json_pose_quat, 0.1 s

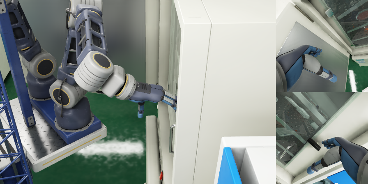R 227 -617 1399, 31 -7 -95, 74 -60 29, 81, tips 13 -10 103, 18 89 104, 3 90 105, -11 90 102. L 459 -43 1535, 0 0 -100, -100 0 0, 81, tips 13 10 103, 18 -89 104, 3 -89 105, -11 -90 102. Camera -247 -1141 1952, 50 65 -57, 78 -62 -2
{"right": {"position": [0.227, -0.617, 1.399], "rotation": [0.102, 0.887, 0.433, 0.123], "gripper": 0.081, "thumb": [0.013, -0.010, 0.103], "index": [0.018, 0.089, 0.104], "middle": [0.003, 0.090, 0.105], "ring": [-0.011, 0.090, 0.102]}, "left": {"position": [0.459, -0.043, 1.535], "rotation": [0.000, 0.707, -0.707, 0.000], "gripper": 0.081, "thumb": [0.013, 0.010, 0.103], "index": [0.018, -0.089, 0.104], "middle": [0.003, -0.089, 0.105], "ring": [-0.011, -0.090, 0.102]}}

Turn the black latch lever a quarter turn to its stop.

{"right": {"position": [0.228, -0.629, 1.387], "rotation": [0.109, 0.893, 0.417, 0.130]}}
